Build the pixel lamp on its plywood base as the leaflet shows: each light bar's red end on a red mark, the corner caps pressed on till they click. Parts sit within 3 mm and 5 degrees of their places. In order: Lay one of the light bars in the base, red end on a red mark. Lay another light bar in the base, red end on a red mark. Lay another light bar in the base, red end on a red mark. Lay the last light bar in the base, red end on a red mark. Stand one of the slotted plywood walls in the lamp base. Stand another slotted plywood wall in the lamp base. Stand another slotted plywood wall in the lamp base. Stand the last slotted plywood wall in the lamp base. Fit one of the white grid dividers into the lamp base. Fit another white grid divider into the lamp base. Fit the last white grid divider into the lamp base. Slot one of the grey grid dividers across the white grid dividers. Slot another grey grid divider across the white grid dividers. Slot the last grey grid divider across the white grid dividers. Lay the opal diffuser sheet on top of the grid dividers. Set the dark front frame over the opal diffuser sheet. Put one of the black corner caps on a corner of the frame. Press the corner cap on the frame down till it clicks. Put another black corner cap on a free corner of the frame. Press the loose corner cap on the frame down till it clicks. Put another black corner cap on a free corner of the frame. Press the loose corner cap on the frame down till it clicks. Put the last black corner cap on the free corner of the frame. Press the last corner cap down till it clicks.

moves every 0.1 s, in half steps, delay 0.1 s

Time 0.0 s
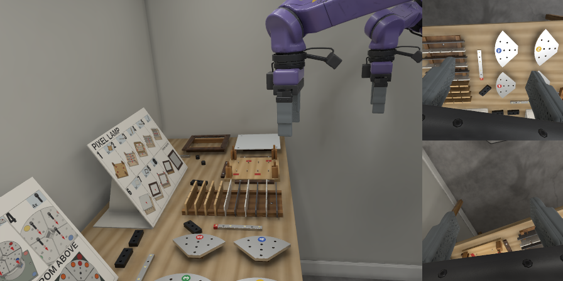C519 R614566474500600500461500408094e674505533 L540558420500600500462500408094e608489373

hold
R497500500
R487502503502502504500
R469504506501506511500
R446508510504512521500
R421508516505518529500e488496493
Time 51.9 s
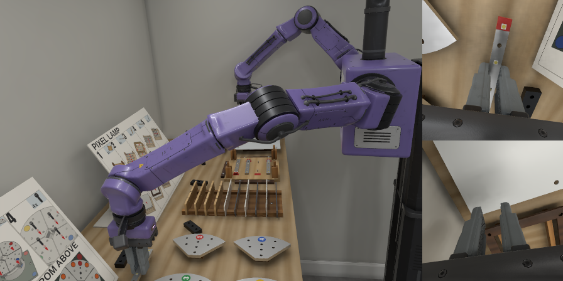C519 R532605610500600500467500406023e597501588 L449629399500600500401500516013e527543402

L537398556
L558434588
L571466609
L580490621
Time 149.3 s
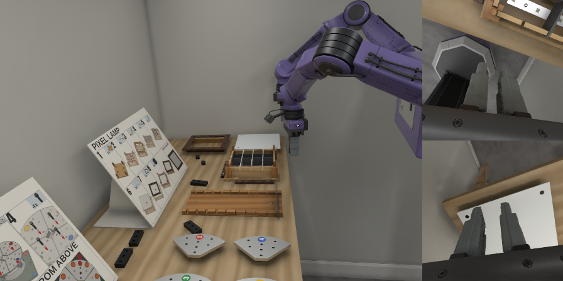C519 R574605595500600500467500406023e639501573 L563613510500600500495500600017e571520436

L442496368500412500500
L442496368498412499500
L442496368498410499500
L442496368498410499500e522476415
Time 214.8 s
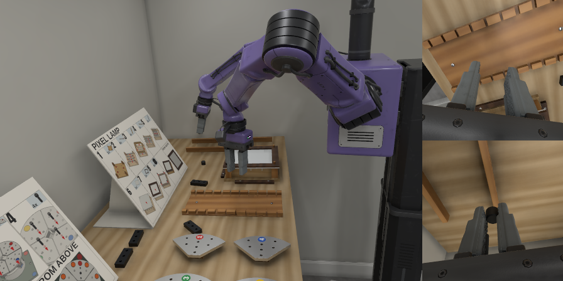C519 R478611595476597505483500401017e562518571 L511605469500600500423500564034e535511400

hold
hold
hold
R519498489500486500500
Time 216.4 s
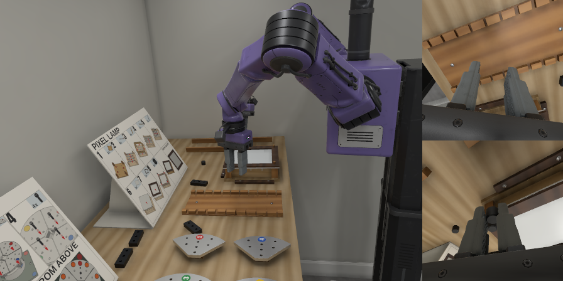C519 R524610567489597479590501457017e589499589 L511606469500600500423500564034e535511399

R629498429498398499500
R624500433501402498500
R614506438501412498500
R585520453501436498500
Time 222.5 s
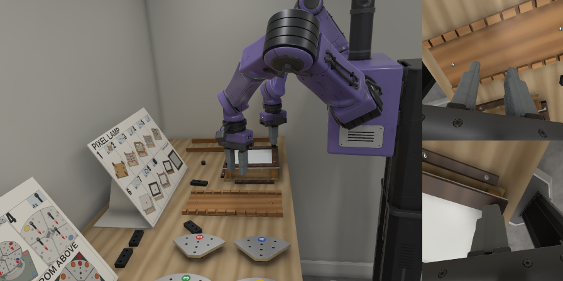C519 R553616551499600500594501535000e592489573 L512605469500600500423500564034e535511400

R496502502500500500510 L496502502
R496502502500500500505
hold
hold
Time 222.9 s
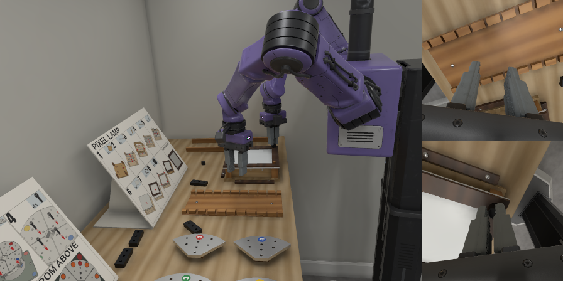C519 R553615551500600501594500535002e592490573 L511606469500600500423500564034e535511400

hold
R500502500
R501504498498500499500
hold
hold
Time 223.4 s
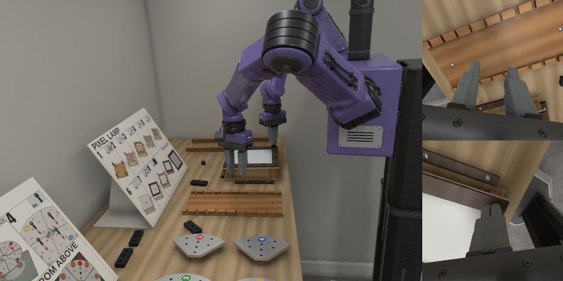C519 R553616551499600500594500535000e592489573 L511606469500600500423500564034e535511400

hold
hold
R494486501500496500500
R482472501500488500534
R446468503500466500500
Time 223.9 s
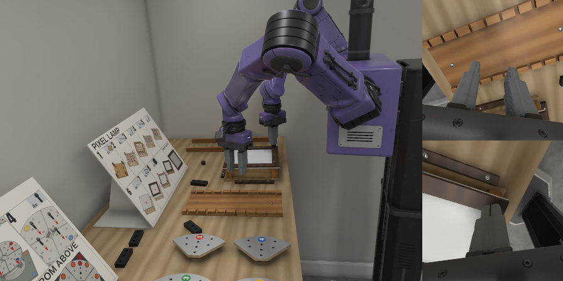C519 R553615551500600500594500535000e592490574 L511606469500600500423500564034e535511400

R411476508500444500500
R380490511500426500500
R365498514500418500500
R361502514500416500500
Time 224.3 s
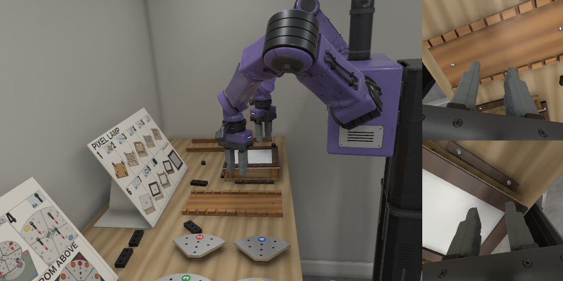C519 R544611551500600500585500553034e590494581 L511606469500600500423500564034e535511400

R359500512500414500500
R360500511499414502500
R359500512500414503500
R359500512500414503500
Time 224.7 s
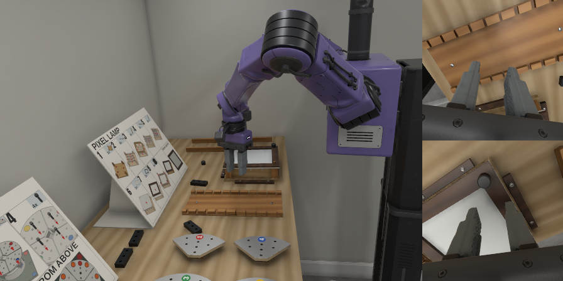C519 R518611554501600500545500589034e577507587 L511606469500600500423500564034e535511400

R359502512500412503500
R360504511499414502500
R369514510499418502500
R394538507500434503500
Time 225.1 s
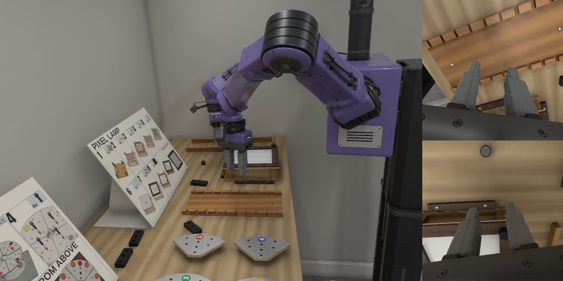C519 R498611556501600500503500600034e566522586 L511606469500600500423500564034e535511400

R428564503500454503500
R460578501500474503500
R483576499
R494554498
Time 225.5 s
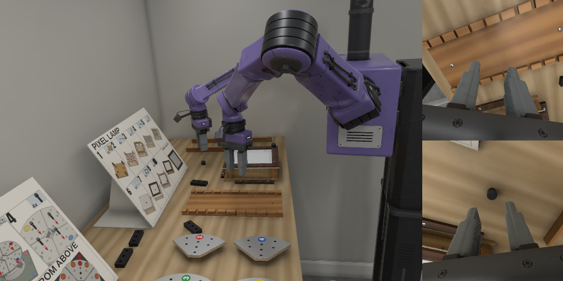C519 R481619557501600500467500594034e557537579 L511606469500600500423500564034e535511400

hold
hold
hold
hold
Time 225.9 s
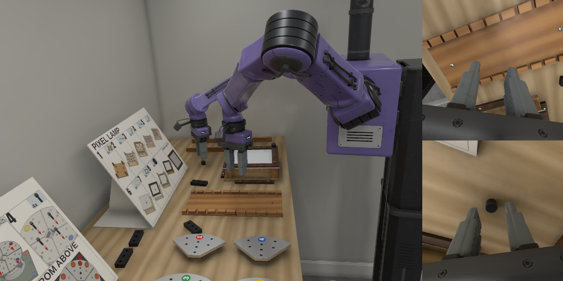C519 R480626557500600500465500594034e556542578 L511606469500600500423500564034e535511400

hold
R503516500
R504534498
R504546498
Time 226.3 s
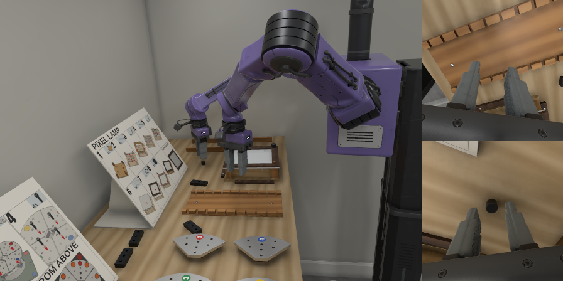C519 R480627557500600500465500594034e556541578 L511606469500600500423500564034e535511400

R501544498
R501530498
hold
hold
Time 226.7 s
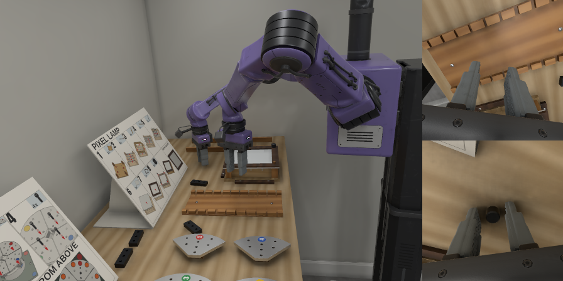C519 R481634557500600500465500594034e555545577 L511606469500600500423500564034e535511400

hold
R502500501500500500466
hold
hold
R500500500
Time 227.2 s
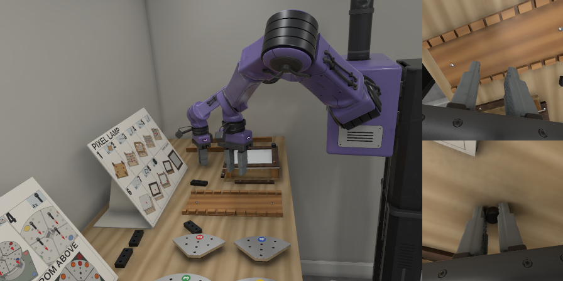C519 R481634557500600500465500594017e555545577 L511606469500600500423500564034e535511400

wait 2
R500480500
R500454500
R500416500
R505392497
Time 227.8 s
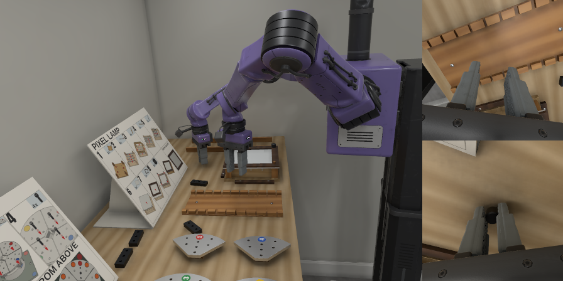C519 R481632557500600500465500594017e555544578 L511606469500600500423500564034e535511400

R525386482500494500500e527426524
R551398462500488500500
R583434441500482500500
R603466426500476497500
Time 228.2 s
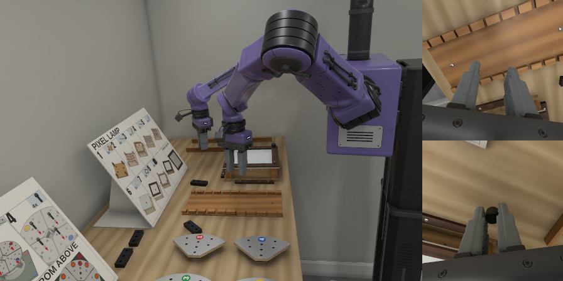C519 R484614554499600500463500593017e559532581 L511606469500600500423500564034e535511400

R616490419500474497500
R620498415500472497500
R620500415498472499500e527458509
R622502413498472499500e522464502
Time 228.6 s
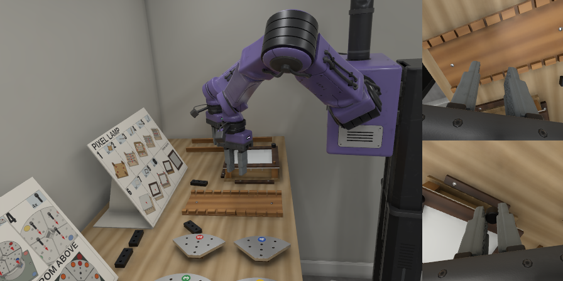C519 R499610544499600500452499588017e566521585 L511606469500600500423500564034e535511400

R622502413498472499500e518466494
R622502413500472497500e513466484
R622502413500472497500e509468476
R619502413501472498500e504470470
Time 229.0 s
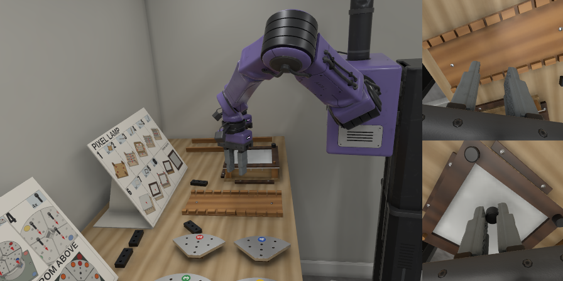C519 R521610528499600500438500578017e569515584 L511606469500600500423500564034e535511400

R617504415500474500500
R610508421498476499500
R582520443498482499500
R552532465498488499500
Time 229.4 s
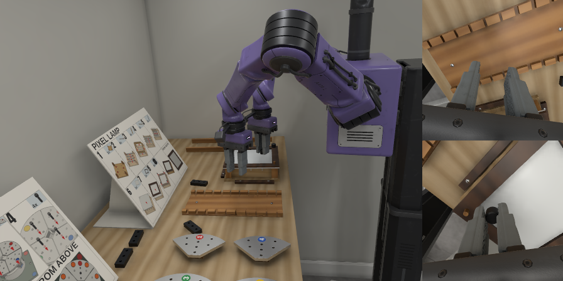C519 R540610514499600500426499568017e570510578 L511606469500600500423500564034e535511400

R524530483
R508520493
hold
hold
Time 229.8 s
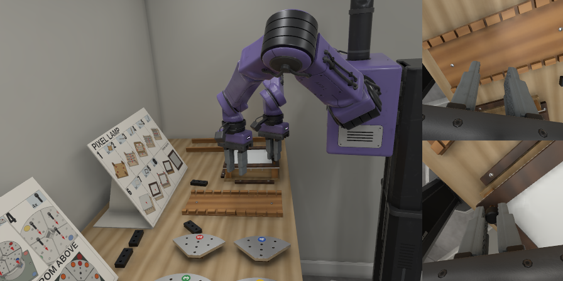C519 R546615510500600500423500564017e568510574 L511606469500600500423500564034e535511400

hold
hold
R502500501501498498500
R500502503
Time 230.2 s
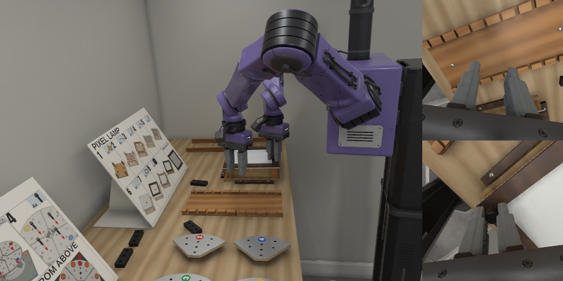C519 R547615510500600500423500564017e567510574 L511606469500600500423500564034e535511400

hold
hold
R500500500
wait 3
R501500498500502500500
R501502498
